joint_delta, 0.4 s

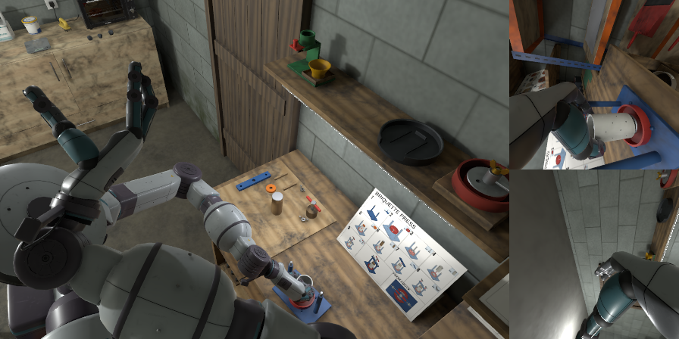R joints 124 31 -23 140 -128 83 6, 231 -13 1047, 1 80 60, 100 2 -5, 119, tips 21 -14 152, 30 130 154, 6 130 155. L joints 73 28 -86 113 14 -57 4, 652 -117 133, 69 14 -71, -20 98 -1, 35, tips 21 -19 153, 22 -92 155, 9 -56 78. Torso joints 541. Base. Camera 248 -516 1331, 31 61 -73, 89 -46 -1

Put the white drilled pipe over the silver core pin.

Rt500500500 L486501500496479511506485t501481497i502519497m500500500 B500500500
